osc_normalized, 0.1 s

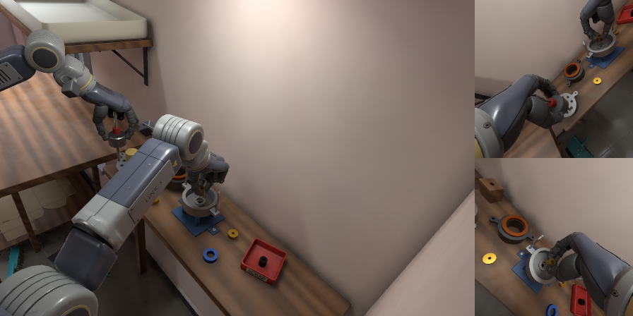R 629 -45 103, 0 0 -100, 97 25 0, 9, tips 15 34 124, 24 57 125, 6 59 125, -10 42 56, -22 41 51. L 540 196 153, 0 0 -100, -97 26 0, 37, tips 15 -21 124, 24 -72 126, 6 -72 126, -10 -42 56, -22 -42 51. Base. Camera 268 -427 587, 63 51 -59, 70 -70 16

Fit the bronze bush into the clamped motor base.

[0.002, -0.004, -0.025, 0.028, -0.050, 0.000, 1.00, 0.000, 0.000, 0.000, 0.000, 0.000, 0.000, 0.000, 0.000, 0.000, 0.000, 0.000, 0.000, 0.000, 0.000, 0.000, 0.000, 0.000, 0.000, 0.000, 0.000, 0.000, 0.55, 0.000, 0.000, 0.000, 0.000, 0.000, 0.000, 0.000, 0.000, 0.000, 0.000, 0.000, 0.000, 0.000, 0.000, 0.000, 0.000, 0.000, 0.000]
